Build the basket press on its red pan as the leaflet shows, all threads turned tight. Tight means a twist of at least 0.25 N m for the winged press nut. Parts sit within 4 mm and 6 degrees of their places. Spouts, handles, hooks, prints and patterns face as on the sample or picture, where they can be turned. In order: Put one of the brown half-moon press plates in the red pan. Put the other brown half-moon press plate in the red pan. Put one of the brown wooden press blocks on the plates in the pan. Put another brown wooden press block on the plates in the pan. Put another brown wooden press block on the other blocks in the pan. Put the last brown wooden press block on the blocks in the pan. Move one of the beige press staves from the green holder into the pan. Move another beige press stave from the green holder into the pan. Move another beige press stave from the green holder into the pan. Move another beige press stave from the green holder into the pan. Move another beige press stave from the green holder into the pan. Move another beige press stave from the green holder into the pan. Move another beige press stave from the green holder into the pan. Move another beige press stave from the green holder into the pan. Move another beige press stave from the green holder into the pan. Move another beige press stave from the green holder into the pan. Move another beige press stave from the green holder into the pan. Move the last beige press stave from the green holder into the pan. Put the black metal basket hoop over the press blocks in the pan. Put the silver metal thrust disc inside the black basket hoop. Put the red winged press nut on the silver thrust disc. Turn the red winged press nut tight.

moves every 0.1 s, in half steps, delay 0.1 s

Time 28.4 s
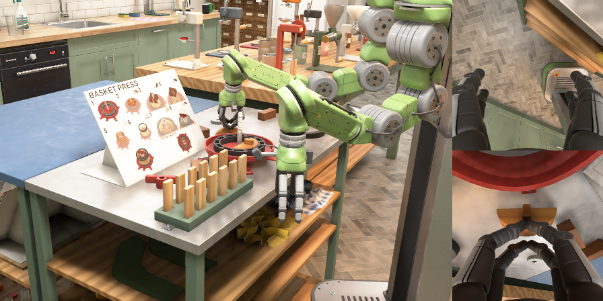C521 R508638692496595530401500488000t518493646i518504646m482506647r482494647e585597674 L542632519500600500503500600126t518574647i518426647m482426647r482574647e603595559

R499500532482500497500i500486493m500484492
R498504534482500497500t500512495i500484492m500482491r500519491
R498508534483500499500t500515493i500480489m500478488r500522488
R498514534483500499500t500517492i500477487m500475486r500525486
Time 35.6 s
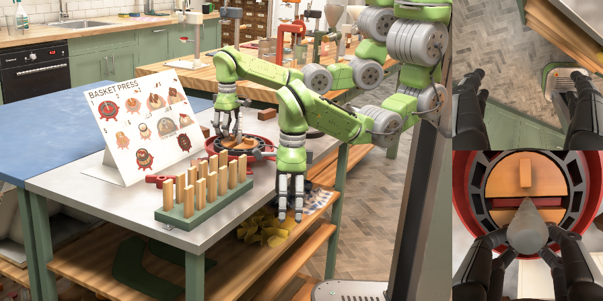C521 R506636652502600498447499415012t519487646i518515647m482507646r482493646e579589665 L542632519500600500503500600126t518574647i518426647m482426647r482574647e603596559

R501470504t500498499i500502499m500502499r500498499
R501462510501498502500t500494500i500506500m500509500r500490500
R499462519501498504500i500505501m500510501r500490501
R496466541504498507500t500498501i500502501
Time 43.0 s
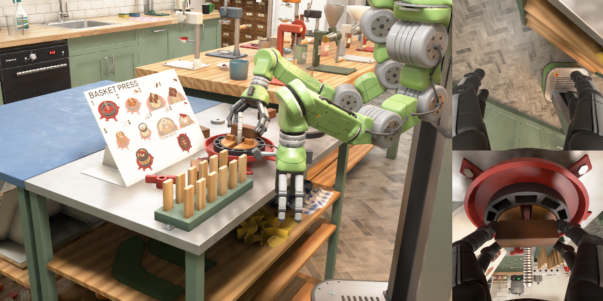C521 R521630653471584453585500447084t519449647i518549647m482549646r482449646e610609675 L542632519500600500504500600126t518574647i518426647m482426647r482574647e603596559

hold
hold
hold
R501500502
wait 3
R501508496501502502500
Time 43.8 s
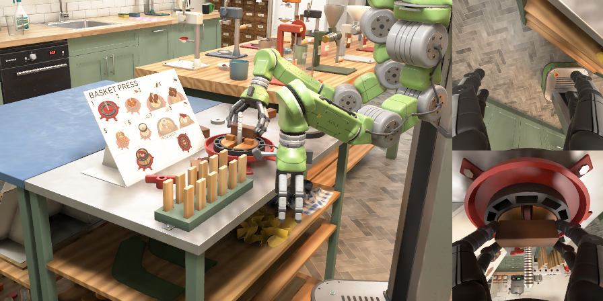C521 R521630653471584453585500447084t519449647i518549647m482549646r482449646e609609675 L542632519500600500503500600126t518574647i518426647m482426647r482574647e603596559

R500518494501504502500
R503518495
R502510499
hold
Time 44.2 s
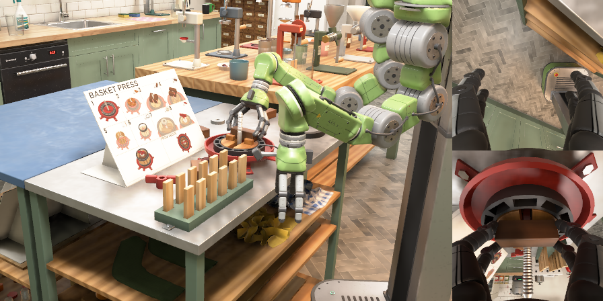C521 R521634652470584454584501445084t519449647i518549647m482549646r482449646e610612675 L542632519500600500503500600126t518574647i518426647m482426647r482574647e603596559

R502500501
hold
hold
R501502502t500509500i500486500m500486500r500515500
Rt500501500i500500501m500500501r500500501
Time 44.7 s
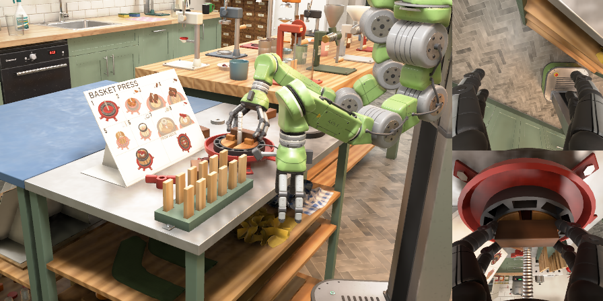C521 R521634652470584454584500445084t519449647i518549647m482549646r482449646e610612675 L542632519500600500503500600126t518574647i518426647m482426647r482574647e603596559

Rt500499500i500501500m500501500r500499500
Rt500498500i500501500m500501500r500499500e498514501
R502502499t500498500i500501500m500501500r500498500
R502498499t500497500i500502500m500502500r500498500
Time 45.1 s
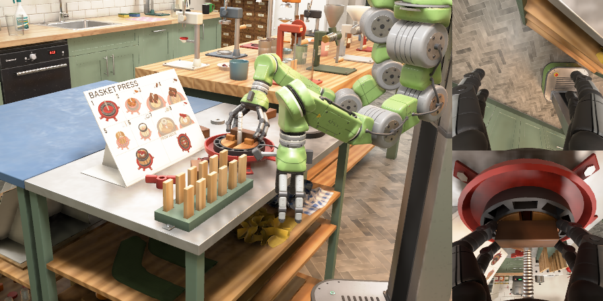C521 R521634652470583454584500445089t519446646i518552647m482551647r482446647e610613675 L542632519500600500503500600126t518574647i518426647m482426647r482574647e603596559

R502482501t500495500i500507500m500507500r500493500
R502464501i500506500r500495500
R499452504r500498500
R495448512502502499500
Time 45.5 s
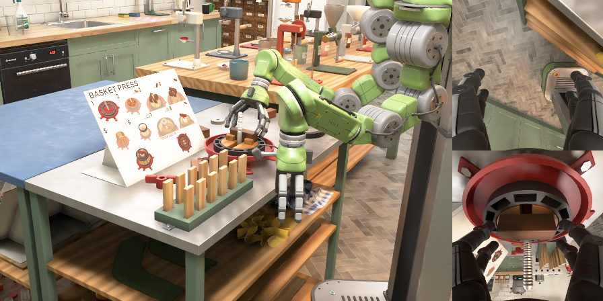C521 R521629652470583454584501445099t519442647i518557647m482557647r482441647e609612675 L542632519500600500503500600126t518574647i518426647m482426647r482574647e603596559

R485454527503504497500
R473468544505506496500i500501500m500501500r500499500
R460486562508508493500r500499500
R448502576510510493500
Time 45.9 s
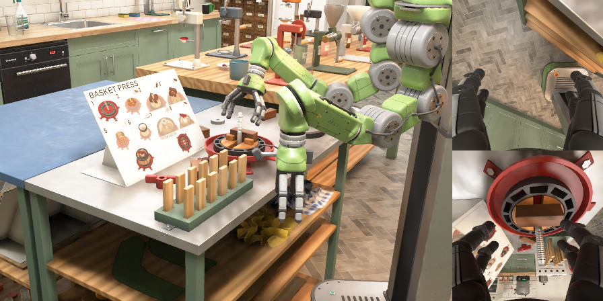C521 R516621659470586458582500442101t519442647i518558647m482558647r482441647e602607676 L542632519500600500503500600126t518574647i518426647m482426647r482574647e603596559

R441512582510510493500
R439518581510510493500
R438520577510510493500
R435522574510510493500
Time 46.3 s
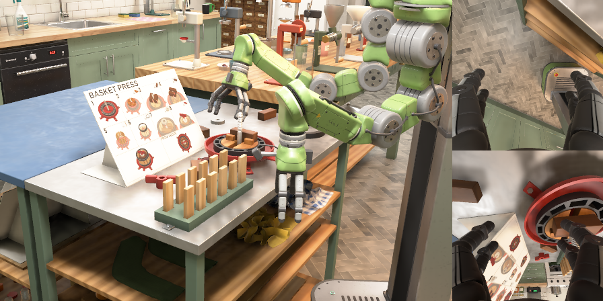C521 R501625679474591467577499436101t519442647i518559647m482559647r482441647e586600683 L542632519500600500503500600126t518574647i518426647m482426647r482574647e603596559

R430524571511510495500
R427526568511512495500
R427524562508512493500
R429522557509510495500
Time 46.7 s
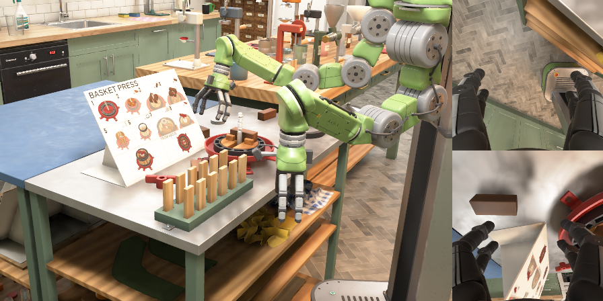C521 R486631693478594474572498431101t519442647i518559647m482559647r482441647e572591689 L542632520500600500503500600126t518574647i518426647m482426647r482574647e603596559

R442518543510508497500
R461512529506506498500
R481506514
hold
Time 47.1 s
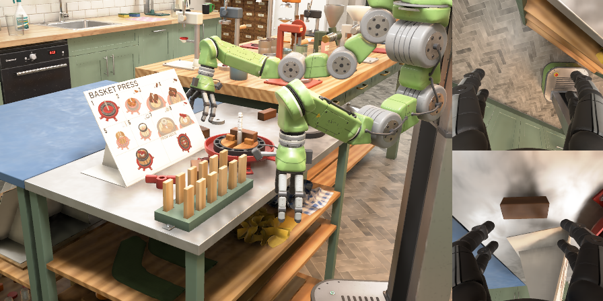C521 R476634700480596479569499428101t519441647i518559647m482559647r482441647e564585692 L542632520500600500503500600126t518574647i518426647m482426647r482574647e603596559

R501500498
hold
R502502499
R502512499
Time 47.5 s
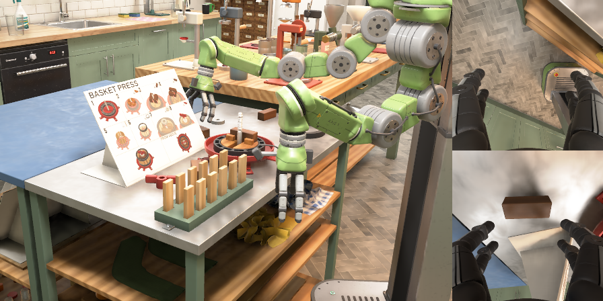C521 R476634700479595479569500428101t519442647i518559647m482559647r482441647e563585692 L542632519500600500503500600126t518574647i518426647m482426647r482574647e603596559

R502526499
R502540499502498499500
R502546499t500503500i500498500m500498500r500502500
R502540499t500509500i500492500m500492500r500508500
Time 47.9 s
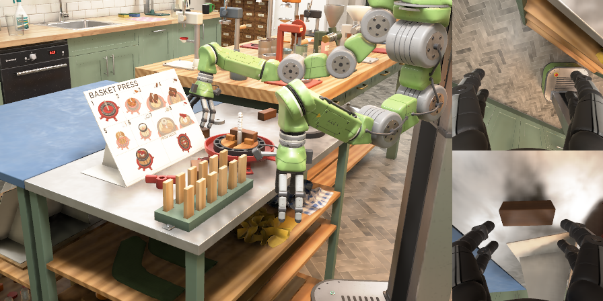C521 R476642700480596480570500428100t519442646i518558647m482558647r482441647e563587692 L542632520500600500503500600126t518574647i518426647m482426647r482574647e603596559

R502528499t500512500i500489500m500489500r500511500
R504516499i500489500m500488500r500512500
Rt500495500i500501500m500488500r500512500
Rt500493500m500488500r500512500
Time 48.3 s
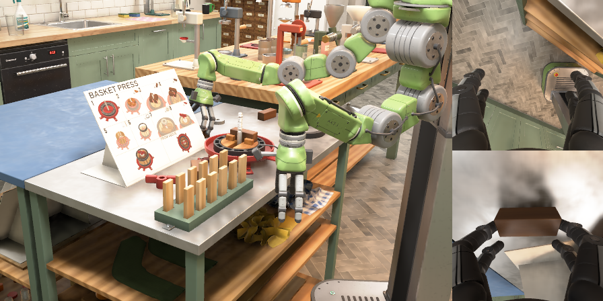C521 R476646700479596480570500428086t519449646i518552647m482547647r482453647e563588692 L542632520500600500503500600126t518574647i518426647m482426647r482574647e603596559

Rt500500501i500494500m500496500r500504500
Rt500514500i500479499m500487498r500513498
Rt500523499i500468497m500477496r500523496
Rt500523498i500469496m500477495r500523495
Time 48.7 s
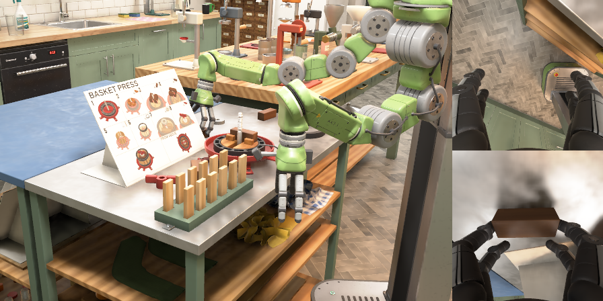C521 R476647700479596480570500428084t519448647i518549647m482530645r482469645e564588692 L542632520500600500503500600126t518574647i518426647m482426647r482574647e603596559

Rt500525497i500465494m500481495r500519495
Rm500491497r500509497
Rt500524498m500496500r500504500
Rm500500501r500500501
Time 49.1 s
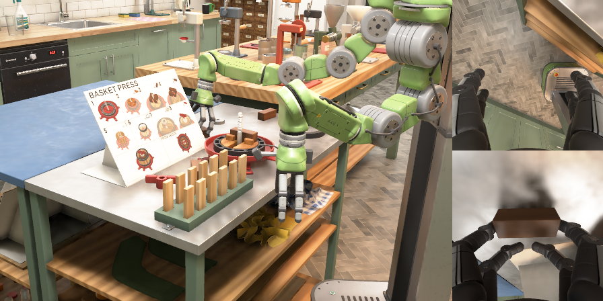C521 R476647700479596480570500428083t519449646i518549646m482513641r482487641e564589692 L542632520500600500503500600126t518574647i518426647m482426647r482574647e603596559

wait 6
R502496499
hold
hold
hold
R508478498
R514458492
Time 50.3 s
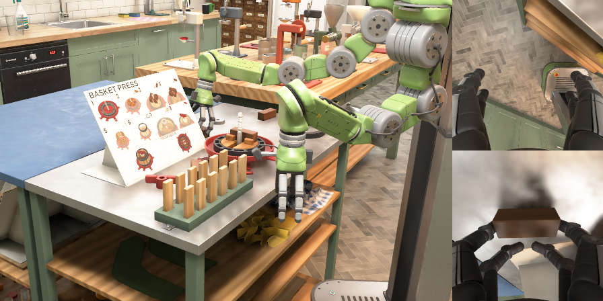C521 R476646700479596480570500428083t519449646i518549646m482513642r482486642e564588691 L542632520500600500503500600126t518574647i518426647m482426647r482574647e603596559

R533444478500498500500
R553438461500496500500
R564436447
R565440439499496498500
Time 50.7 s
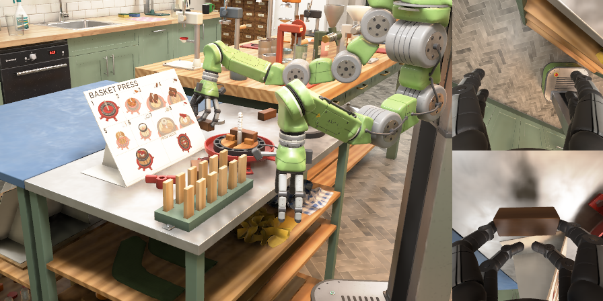C521 R484634694479596480571501429083t519449646i518549646m482513642r482486642e572592687 L542632520500600500503500600126t518574647i518426647m482426647r482574647e603596559

R561446431499494498500
R552450424499494498500
R536458412499494496500
R521466402499492496500
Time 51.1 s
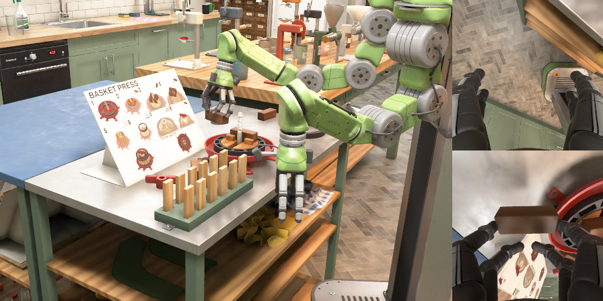C521 R496623679479596479573501431083t519449646i518549646m482513642r482486642e579593680 L542632519500600500503500600126t518574647i518426647m482426647r482574647e603596559

R502476397499492498500
R488486399499492498500
R486494400499492498500
R493500402500492500500
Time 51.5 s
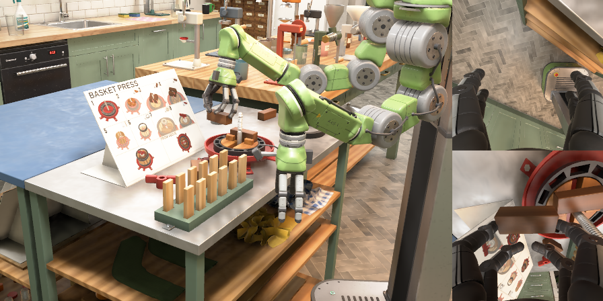C521 R495619657482596478577500436083t519449646i518549646m482513642r482486642e576591671 L542632519500600500503500600126t518574647i518426647m482426647r482574647e603596559

R513510412498490501500
R532518426498488501500
R553528446498488501500
R567534465499488502500
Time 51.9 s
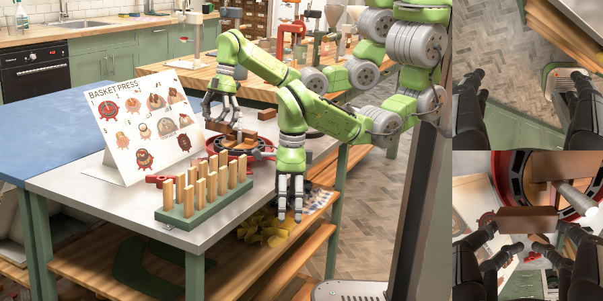C521 R497621640484596477581500441083t519449646i518549646m482513642r482486642e577593665 L542632519500600500503500600126t518574647i518426647m482426647r482574647e603596559

R562532483498490501500
R547524496498492501500
R524512503
hold
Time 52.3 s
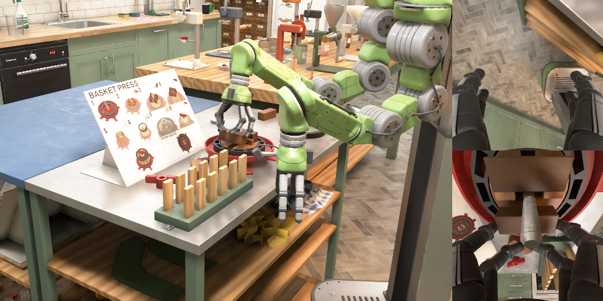C521 R510628635484596475585501447083t519449646i518549646m482513642r482486642e589601665 L543632519500600500503500600126t518574647i518426647m482426647r482574647e603596559

R501498502
hold
hold
hold
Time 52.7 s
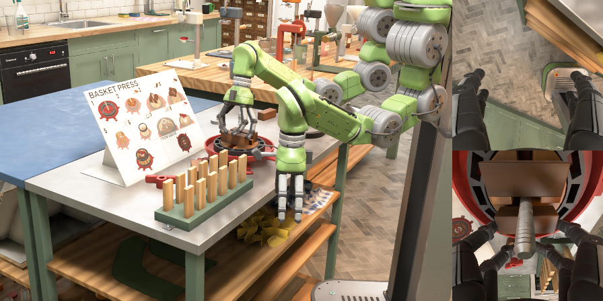C521 R510628635484596475585500447083t519449646i518549646m482513642r482486642e588601665 L542632519500600500503500600126t518574647i518426647m482426647r482574647e603596559

R503498503
hold
hold
hold
R503502503505500496500
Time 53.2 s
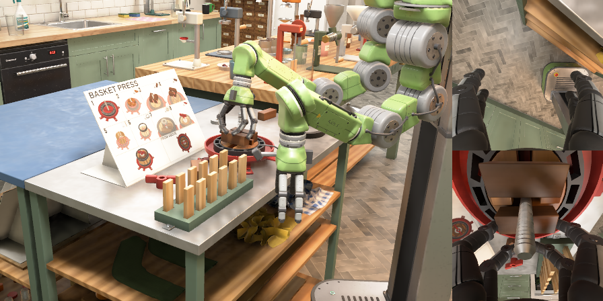C521 R510628635484596475585500447083t519449646i518549646m482513642r482486642e589601665 L542632519500600500503500600126t518574647i518426647m482426647r482574647e603596559

R503504503511500495500
R503506503
R502508501
hold
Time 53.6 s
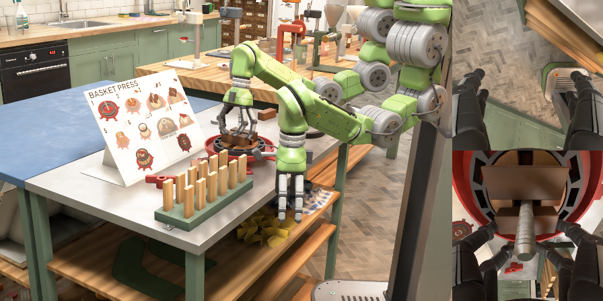C521 R510630636487597480585501447083t519449646i518549646m482513642r482486642e588600664 L542632519500600500503500600126t518574647i518426647m482426647r482574647e603596559

R502500501
hold
hold
R502500501t500512500i500482499 L493496506499510498500t500494500i500506500m500506500r500494500
R502502501t501500500i500500501 L483494513499522496500t500489500i500511500m500511500r500489500
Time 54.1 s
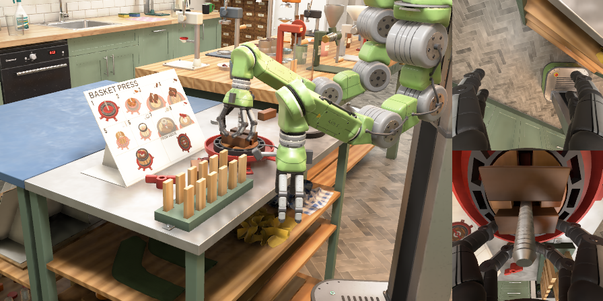C521 R511630636487597480585501447083t519449646i518549646m482513642r482486642e588600664 L542632519500600500503500600126t518574647i518426647m482426647r482574647e603596559

Rt500499500i500501500m500501500r500499500 L476492518498530494500t500489500i500512500m500512500r500488500
Rt500499500i500501500m500502500r500498500 L474490518496532495500t500491500i500505500m500505500r500495500
Rt500498500i500501500m500503500r500497500 L474490518496532495500t500494502i500513502m500513502r500487502
Rt500498500i500502500m500504500r500496500 L474488518496532495500t500505500i500501500m500501500r500499500
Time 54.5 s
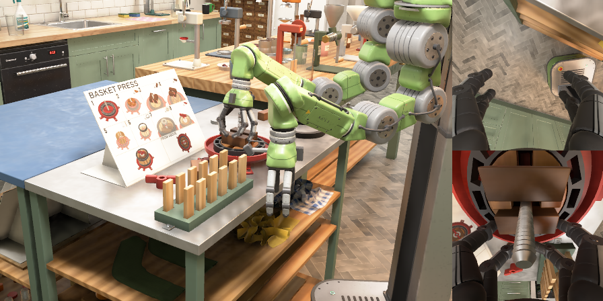C521 R511630636487597480585501447088t519447646i518552647m482514642r482485642e588601664 L538631522504600498523501597108t518562647i518438647m482438647r482562647e599593559

Rt500493500i500508500m500516503r500484503 L475490520496534495500t500502499i500502499m500502499r500498499
Rt499489500i500513500m500529504r500471504 L473490521496534495500t500499499
Rt499489500i500513500m500535504r500465504 L473490521494532495500t500494500i500507500m500507500r500493500
Rt500495500i500506500m500528502r500472502e498502501 L474490518494532495500t500479501i500528500m500528500r500472500e480480508
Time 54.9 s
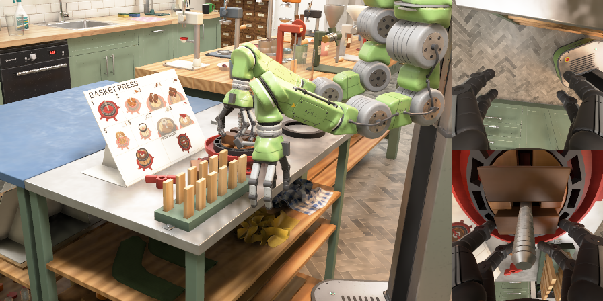C521 R511631636487597480585501447107t519438646i518561647m482535646r482465646e588601664 L531629526508599493549502587103t518561647i518442647m482442647r482558647e593588561

Rt500501500i500500499m500517500 L475490520494534495500t500499500i500498500m500498500r500502500
Rt500504501i500497500r500493500 L475490520494534495500
Rt500505500i500496500 L477490520494532495500
R501496502t500505500i500496500r500498500 L477490522495532497500t500504499
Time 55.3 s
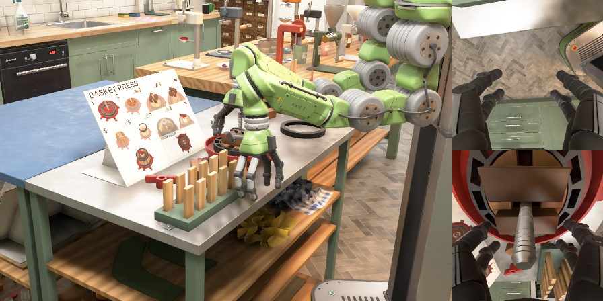C521 R511631636487597480585501447109t518438647i518563647m482557647r482443647e588601664 L525627530510599487569503572096t518557647i518445647m482445647r482555647e589585563

R501486502i500495500m500501500 L477488522495532497500
R502474501 L479488521493532498500
R505464503 L480486523493534498500
R504460505502498499500 L480488525493534498500
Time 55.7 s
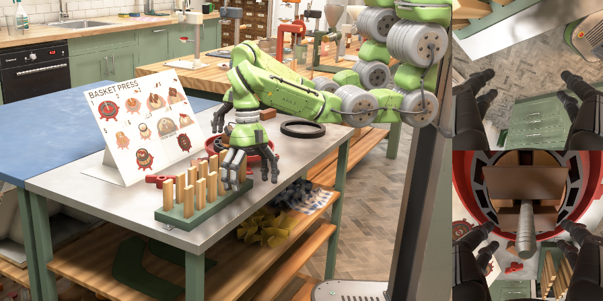C521 R510628636487597480585501447101t518442647i518559647m482558647r482442647e587600664 L520625534508598481583504556102t518559647i518441647m482441647r482559647e587584564

R504468513504494499500 L482486522493532498500
R504478522503490497500 L482486524493532498500
R507490536505484496500 L483486526494534500500
R508496546510480497500 L485488526494534500500
